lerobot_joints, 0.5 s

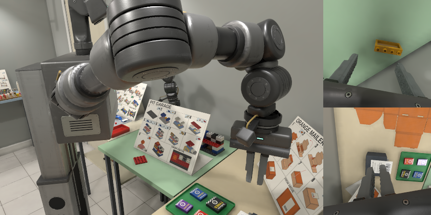R joints 134 55 -133 101 -81 22 73, 479 -470 337, -1 0 -100, -83 56 0, 12. L joints 86 70 -111 91 -56 -2 95, 474 539 89, 14 -5 -99, 28 96 0, 74. Torso joints 787. Base. Camera 237 -863 652, 10 94 -33, 99 -11 -4
{"right_j1.pos": 133.8, "right_j2.pos": 54.7, "right_j3.pos": -133.3, "right_j4.pos": 100.6, "right_j5.pos": -80.6, "right_j6.pos": 22.4, "right_j7.pos": 72.5, "right_grip.pos": 10, "left_j1.pos": 86.3, "left_j2.pos": 69.6, "left_j3.pos": -111.5, "left_j4.pos": 91.0, "left_j5.pos": -56.5, "left_j6.pos": -2.2, "left_j7.pos": 94.7, "left_grip.pos": 67, "t1.pos": 787.2, "forward.pos": 0.0, "left.pos": 0.0, "turn_left.pos": 0.0}

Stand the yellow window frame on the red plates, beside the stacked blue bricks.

{"right_j1.pos": 133.8, "right_j2.pos": 54.7, "right_j3.pos": -133.3, "right_j4.pos": 100.6, "right_j5.pos": -80.6, "right_j6.pos": 22.3, "right_j7.pos": 72.6, "right_grip.pos": 10, "left_j1.pos": 83.0, "left_j2.pos": 71.8, "left_j3.pos": -111.7, "left_j4.pos": 88.4, "left_j5.pos": -52.6, "left_j6.pos": -1.8, "left_j7.pos": 93.2, "left_grip.pos": 67, "t1.pos": 787.2, "forward.pos": 0.0, "left.pos": 0.0, "turn_left.pos": 0.0}
